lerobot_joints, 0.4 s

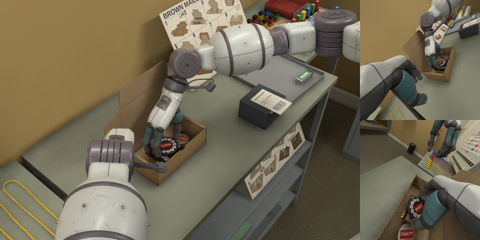R joints 98 30 -86 83 102 -56 -46, 744 30 53, 0 0 -100, 0 100 0, 69, tips 21 11 153, 30 102 155, 5 100 155. L joints 98 70 -82 117 74 -39 6, 689 243 169, 17 -8 -98, -71 68 -18, 47, tips 22 -24 153, 30 -92 154, 6 -92 155. Torso joints 467. Base. Camera 141 670 952, 48 -56 -68, -76 -65 0
{"right_j1.pos": 97.9, "right_j2.pos": 29.9, "right_j3.pos": -86.1, "right_j4.pos": 83.4, "right_j5.pos": 102.0, "right_j6.pos": -55.7, "right_j7.pos": -45.6, "right_grip.pos": 58, "right_thumb_x.pos": 21.4, "right_thumb_y.pos": 11.2, "right_thumb_z.pos": 153.3, "right_index_x.pos": 30.2, "right_index_y.pos": 101.9, "right_index_z.pos": 154.7, "right_middle_x.pos": 5.4, "right_middle_y.pos": 99.7, "right_middle_z.pos": 154.7, "left_j1.pos": 98.2, "left_j2.pos": 70.3, "left_j3.pos": -81.6, "left_j4.pos": 116.9, "left_j5.pos": 74.0, "left_j6.pos": -39.0, "left_j7.pos": 6.2, "left_grip.pos": 39, "left_thumb_x.pos": 21.6, "left_thumb_y.pos": -24.4, "left_thumb_z.pos": 152.9, "left_index_x.pos": 29.6, "left_index_y.pos": -91.5, "left_index_z.pos": 154.3, "left_middle_x.pos": 6.0, "left_middle_y.pos": -91.5, "left_middle_z.pos": 154.9, "t1.pos": 466.7, "forward.pos": 0.0, "left.pos": 0.0, "turn_left.pos": 0.0}

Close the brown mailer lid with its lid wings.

{"right_j1.pos": 102.0, "right_j2.pos": 31.1, "right_j3.pos": -84.1, "right_j4.pos": 85.9, "right_j5.pos": 104.5, "right_j6.pos": -59.8, "right_j7.pos": -44.8, "right_grip.pos": 66, "right_thumb_x.pos": 21.6, "right_thumb_y.pos": 7.3, "right_thumb_z.pos": 153.3, "right_index_x.pos": 30.2, "right_index_y.pos": 107.0, "right_index_z.pos": 154.7, "right_middle_x.pos": 5.4, "right_middle_y.pos": 106.8, "right_middle_z.pos": 154.7, "left_j1.pos": 100.7, "left_j2.pos": 65.0, "left_j3.pos": -79.9, "left_j4.pos": 106.2, "left_j5.pos": 103.1, "left_j6.pos": -43.3, "left_j7.pos": -39.0, "left_grip.pos": 39, "left_thumb_x.pos": 21.5, "left_thumb_y.pos": -24.4, "left_thumb_z.pos": 152.8, "left_index_x.pos": 30.1, "left_index_y.pos": -91.2, "left_index_z.pos": 154.4, "left_middle_x.pos": 5.8, "left_middle_y.pos": -91.4, "left_middle_z.pos": 155.0, "t1.pos": 466.7, "forward.pos": -0.1, "left.pos": 0.0, "turn_left.pos": 0.0}
